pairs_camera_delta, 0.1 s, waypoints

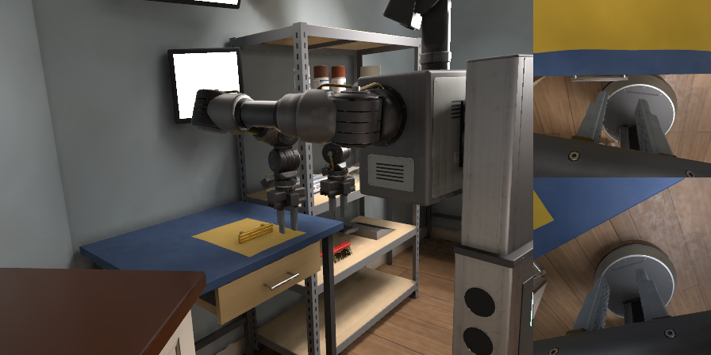R 236 122 1314, 6 98 19, 85 -16 50, 32. L 65 152 1215, 7 98 19, 85 -16 50, 33. Base. Camera 1234, -6 -98 -19

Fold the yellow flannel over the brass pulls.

R: position x=+1 y=+0 z=-1 rotation rx=+0.0 ry=-0.2 rz=-0.3 | L: position x=+1 y=-1 z=-1 rotation rx=+0.2 ry=-0.1 rz=+0.3 | base forward=+51 left=+4 turn_left=+8.4
